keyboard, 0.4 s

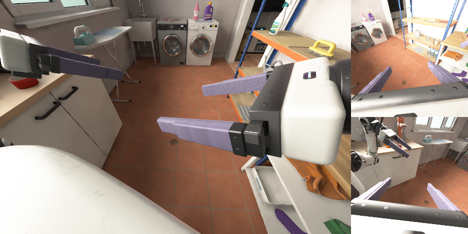R 29 148 177, -68 50 54, 64 4 77, 128. L -196 142 329, 60 50 63, 74 -5 -67, 128. Base. Camera 452, 0 72 70, 100 0 0

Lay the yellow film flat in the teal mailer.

R> r1 L> d1 r1 B 42 -2 -5.1
